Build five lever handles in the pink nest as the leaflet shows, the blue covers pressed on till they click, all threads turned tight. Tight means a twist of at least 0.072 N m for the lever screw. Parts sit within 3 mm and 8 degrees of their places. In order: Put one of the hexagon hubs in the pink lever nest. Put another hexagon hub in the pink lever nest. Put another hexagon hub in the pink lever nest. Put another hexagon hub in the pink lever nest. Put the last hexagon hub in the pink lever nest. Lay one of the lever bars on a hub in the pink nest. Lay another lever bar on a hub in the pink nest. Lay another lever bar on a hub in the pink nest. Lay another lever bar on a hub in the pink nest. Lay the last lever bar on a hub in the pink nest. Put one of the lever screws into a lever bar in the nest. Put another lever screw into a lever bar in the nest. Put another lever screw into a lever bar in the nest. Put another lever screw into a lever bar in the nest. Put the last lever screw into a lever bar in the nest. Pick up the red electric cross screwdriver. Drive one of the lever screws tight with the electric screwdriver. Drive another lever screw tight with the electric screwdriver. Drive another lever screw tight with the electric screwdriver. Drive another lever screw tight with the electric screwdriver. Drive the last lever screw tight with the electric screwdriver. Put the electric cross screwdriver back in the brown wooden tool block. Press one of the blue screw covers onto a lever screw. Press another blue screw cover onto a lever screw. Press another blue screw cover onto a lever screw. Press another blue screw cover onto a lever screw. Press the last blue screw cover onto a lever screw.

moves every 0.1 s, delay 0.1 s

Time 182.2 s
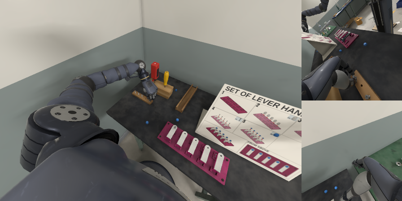C553 R708586256475573563597517519096t515488623i521606624m504606625r487607622l472604602e629575186 L497638354500600500437500577000t515464625i516442626m506456574r490459566l479461560e422586330 E535552

Li501503498m500500499r500500499l500500499
Lr500500498
Lt500497499m500500498
Ll500500499
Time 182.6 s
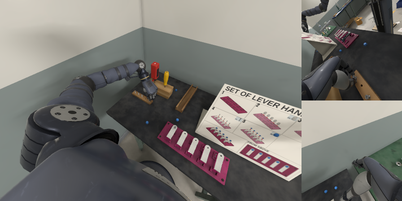C553 R708586256475573563597517519096t515488623i521606624m504606625r487607622l472604602e629574186 L497638354500600500437500577000t515465625i516444625m506456573r490460565l479461559e421585330 E535552

hold
hold
L500493500
L502486498
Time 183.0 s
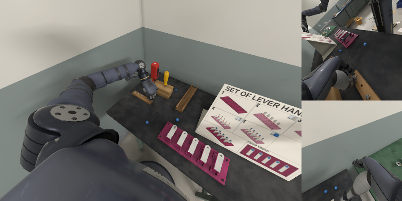C553 R708586256475573563597517519096t515488623i521606624m504606625r487607622l472604602e629574186 L497638354500600500437500577000t515464624i516443625m506456572r490460564l479461558e421585330 E535552

L511484488
L523485475500501500500
L534486464500502500500
L542486457500502500500e520506506
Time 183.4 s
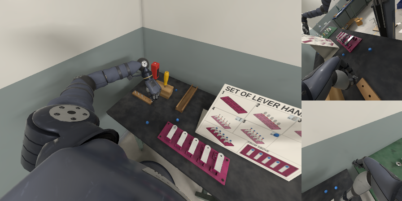C553 R708585256475573563597517519096t515488623i521606624m504606625r487607622l472604602e629575186 L504631347500600500437500578000t515464624i516443625m506456572r490460564l479461558e423585330 E535552

L545486454500502500500e526507508
L544487453499503500500e532509508
L543488452499504499500
L543489451500504499500
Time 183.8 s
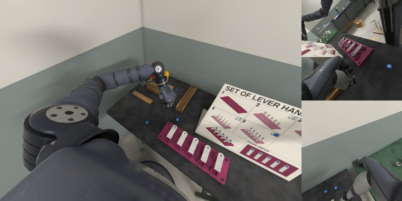C553 R708585257475573563597517519096t515488623i521606624m504606625r487607622l472604602e629574186 L523625327500600500441500580000t515464624i516443625m506456572r490460564l479461558e434588334 E535552

L541492449500505499500
L538496448500505499500
L531501450500503500500
L523505456500502500500
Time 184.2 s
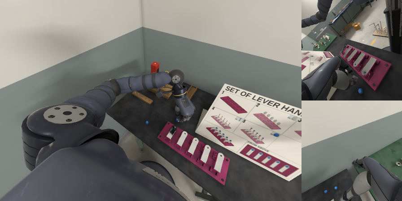C553 R708585257475573563597517519096t515488623i521606624m504606625r487607622l472604602e629574186 L540623305500600500446500584000t515464624i516443625m506456572r490460564l479461558e452593335 E535552

L514506468
L507505480500501499500
L502503491
hold
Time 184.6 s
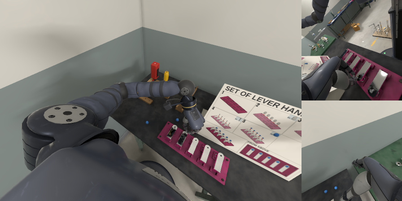C553 R708585256475573563597517519096t515488623i521606624m504606625r487607622l472604602e629574186 L546625293500600501448499585000t515464624i516443625m506456572r490460564l479461558e462597333 E535552

hold
hold
L500501500
L500501499501500501500
L500502499
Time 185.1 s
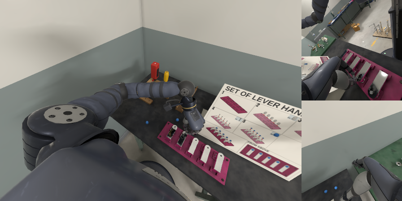C553 R708585257475573563597517519096t515488623i521606624m504606625r487607622l472604602e629574186 L546626293501600501448500585000t515464624i516443625m506456572r490460564l479461558e462597333 E535552

L500503500501500500500
L499504500
L499504500
L500505500
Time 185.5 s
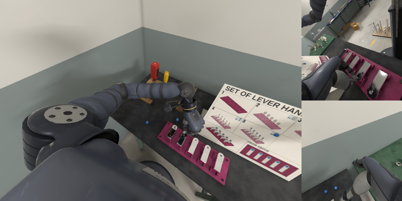C553 R708585257475573563597517519096t515488623i521606624m504606625r487607622l472604602e629574186 L546627293500600502448498585000t515464624i516443625m506456572r490460564l479461558e462598332 E535552

L500506500
L500506500
L500506500
L500506500
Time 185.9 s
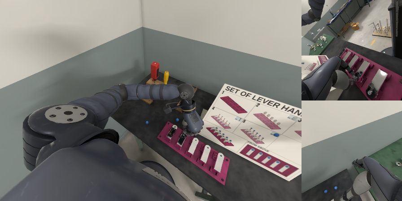C553 R708585257475573563597517519096t515488623i521606624m504606625r487607622l472604602e629574186 L546629293500600502448498585000t515464624i516443625m506456572r490460564l479461558e462599332 E535552

L499505500
L499503500
L500501500
hold
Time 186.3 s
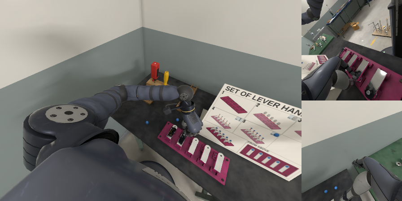C553 R708585256475573563597517519096t515488623i521606624m504606625r487607622l472604602e629574186 L546631293500600502448498585000t515464624i516443625m506456572r490460564l479461558e461599331 E535552

hold
L500499500t501498500i500502500
Lt500499500i500501500
L500498500t500501500i500499500
L500497500t500502500i500498500
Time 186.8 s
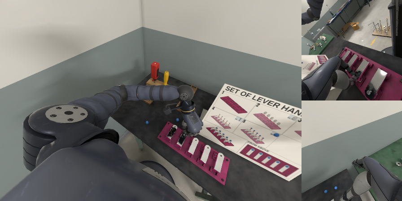C553 R708585256475573563597517519096t515488623i521606624m504606625r487607622l472604602e629574186 L546631293500600502448498585000t515464625i516443626m506456572r490460564l479461558e461599331 E535552

L499493500t500504500i500496500
L498488503t500504500i500496500
L490488517500499500500i499496500m500500501r500500501l500500501
L481490532500498500500m500500502
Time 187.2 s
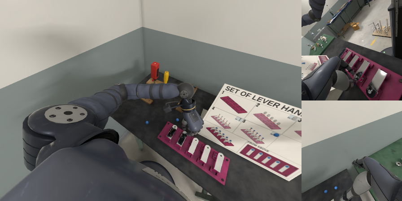C553 R708585256475573563597517519096t515488623i521606624m504606625r487607622l472604602e629574186 L545627294500600502447498585005t515468625i516439626m506456572r490460564l479461558e461598332 E535552

L472493543
L466494549499500500500r500500501l500500501
L463495551e461483504
L463495550e464482502
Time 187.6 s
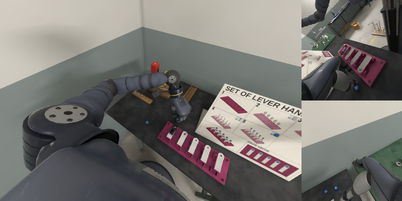C553 R708585256475573563597517519096t515488623i521606624m504606625r487607622l472604602e629574186 L533624313501600501446499584007t515469625i515437626m506456574r490460566l479461559e448593334 E535552

L463496550e468484500
L462498549e472485499
L461500549
L461501549499498500500
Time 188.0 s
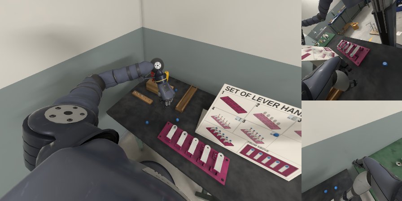C553 R708586257475573563597517519096t515488623i521606624m504606625r487607622l472604602e629575186 L516623334500600501446499584007t515469625i515437626m506456574r490460566l478461560e433586335 E535552

L461503547499497501500
L461505544500496501500
L462507540501496500500
L462509536501496500500
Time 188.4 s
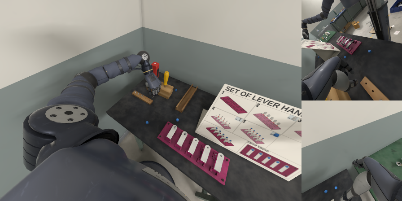C553 R708586256475573563597517519096t515488623i521606624m504606625r487607622l472604602e629575186 L499625354500600500442501582007t515469625i515437626m506456574r490460566l478461560e425582333 E535552

L459512533500496501500
L455514532500496501500
L457514528500497500500e489493496
L461512523501498500500
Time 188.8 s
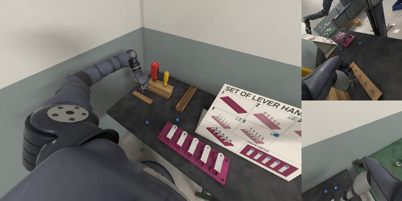C553 R708586256475573563597517519096t515488623i521606624m504606625r487607622l472604602e629575186 L481630368500600499438501578007t515469625i515437626m506456574r490460566l478461560e419580331 E535552

L472508515501498501500
L483505508
L493502503
L498501501
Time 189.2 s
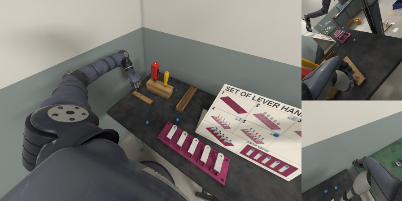C553 R708586256475573563597517519096t515488623i521606624m504606625r487607622l472604602e629575186 L470633374500600500436500577007t515469625i515437626m506456574r490460566l478461560e417579330 E535552

hold
hold
hold
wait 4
L502505497
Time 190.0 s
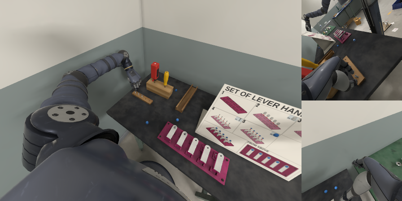C553 R708586256475573563597517519096t515488623i521606624m504606625r487607622l472604602e629575186 L470634374500600500436500577007t515469625i515437626m506456574r490460566l478461560e416579330 E535552

L504510495
L503512496
L500510499
L499506500
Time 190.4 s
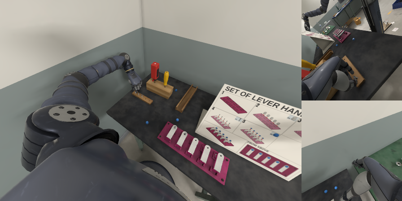C553 R708586256475573563597517519096t515488623i521606624m504606625r487607622l472604602e629575186 L471637372500600500436500577007t515469625i515437626m506456574r490460566l478461560e416580329 E535552

hold
L500500500
hold
Lt500495500i500506500
Lt500494500
Lt500494500i501507500
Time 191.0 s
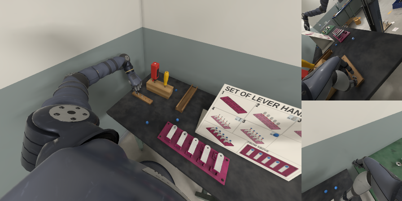C553 R708586256475573563597517519096t515488623i521606624m504606625r487607622l472604602e629575186 L471638372500600500436500577006t515468625i515438626m506456574r490460566l478461560e417581329 E535552

Lt500494500i501507500
Lt500498499i500504499
Lt500498499m500500499r500500499l500500499
hold
